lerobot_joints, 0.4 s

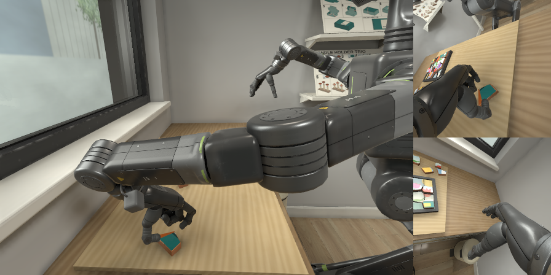R joints 128 80 -101 131 -104 88 -116, 393 -335 256, -1 0 -100, 97 -26 -1, 96, tips 15 -12 123, 21 106 124, 4 106 125, -13 107 122, -28 104 102. L joints 82 48 -88 46 119 -102 -126, 483 410 39, 0 0 -100, 56 83 0, 29, tips 16 -17 107, 17 -78 107, 6 -43 74, -10 -41 66, -22 -39 59. Torso joints 259. Base. Camera 254 754 395, 35 -88 -31, -93 -36 -3
{"right_j1.pos": 127.9, "right_j2.pos": 80.2, "right_j3.pos": -100.7, "right_j4.pos": 130.7, "right_j5.pos": -104.1, "right_j6.pos": 87.8, "right_j7.pos": -116.1, "right_grip.pos": 100, "right_thumb_x.pos": 14.9, "right_thumb_y.pos": -12.0, "right_thumb_z.pos": 123.1, "right_index_x.pos": 21.1, "right_index_y.pos": 105.6, "right_index_z.pos": 124.2, "right_middle_x.pos": 4.0, "right_middle_y.pos": 106.3, "right_middle_z.pos": 125.3, "right_ring_x.pos": -12.5, "right_ring_y.pos": 106.7, "right_ring_z.pos": 121.6, "right_little_x.pos": -28.1, "right_little_y.pos": 104.4, "right_little_z.pos": 102.2, "left_j1.pos": 81.9, "left_j2.pos": 48.4, "left_j3.pos": -87.6, "left_j4.pos": 45.8, "left_j5.pos": 118.7, "left_j6.pos": -102.2, "left_j7.pos": -126.2, "left_grip.pos": 30, "left_thumb_x.pos": 16.4, "left_thumb_y.pos": -16.8, "left_thumb_z.pos": 106.7, "left_index_x.pos": 16.5, "left_index_y.pos": -77.7, "left_index_z.pos": 107.1, "left_middle_x.pos": 6.4, "left_middle_y.pos": -43.3, "left_middle_z.pos": 74.3, "left_ring_x.pos": -10.2, "left_ring_y.pos": -40.6, "left_ring_z.pos": 65.7, "left_little_x.pos": -21.7, "left_little_y.pos": -39.3, "left_little_z.pos": 59.3, "t1.pos": 259.2, "forward.pos": 0.0, "left.pos": 0.0, "turn_left.pos": 0.0}

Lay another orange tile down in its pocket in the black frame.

{"right_j1.pos": 127.9, "right_j2.pos": 80.2, "right_j3.pos": -100.7, "right_j4.pos": 130.7, "right_j5.pos": -104.1, "right_j6.pos": 87.8, "right_j7.pos": -116.1, "right_grip.pos": 100, "right_thumb_x.pos": 14.9, "right_thumb_y.pos": -12.0, "right_thumb_z.pos": 123.1, "right_index_x.pos": 21.1, "right_index_y.pos": 105.6, "right_index_z.pos": 124.2, "right_middle_x.pos": 3.9, "right_middle_y.pos": 106.3, "right_middle_z.pos": 125.3, "right_ring_x.pos": -12.6, "right_ring_y.pos": 106.7, "right_ring_z.pos": 121.6, "right_little_x.pos": -28.2, "right_little_y.pos": 104.3, "right_little_z.pos": 102.2, "left_j1.pos": 81.9, "left_j2.pos": 48.5, "left_j3.pos": -87.6, "left_j4.pos": 46.3, "left_j5.pos": 118.6, "left_j6.pos": -102.0, "left_j7.pos": -125.8, "left_grip.pos": 30, "left_thumb_x.pos": 16.4, "left_thumb_y.pos": -16.8, "left_thumb_z.pos": 106.7, "left_index_x.pos": 16.5, "left_index_y.pos": -77.8, "left_index_z.pos": 107.1, "left_middle_x.pos": 6.4, "left_middle_y.pos": -43.3, "left_middle_z.pos": 74.4, "left_ring_x.pos": -10.2, "left_ring_y.pos": -40.6, "left_ring_z.pos": 65.3, "left_little_x.pos": -20.8, "left_little_y.pos": -38.9, "left_little_z.pos": 59.4, "t1.pos": 259.2, "forward.pos": -0.1, "left.pos": -0.1, "turn_left.pos": 0.0}
